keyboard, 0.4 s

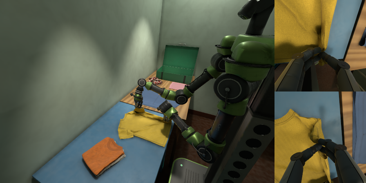R 29 652 961, 8 98 17, 55 -19 82, 0, tips 0 -5 144, 12 3 146, -12 3 146. L 265 692 839, 11 97 21, 42 -23 88, 0, tips 0 6 145, 12 -6 146, -12 -4 146. Base. Camera 742, 1 46 89, 100 -2 0

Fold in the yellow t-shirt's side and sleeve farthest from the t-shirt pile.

R> a13 f7 s29 i3 q3 l2 L> a6 f2 s11 i5 l2
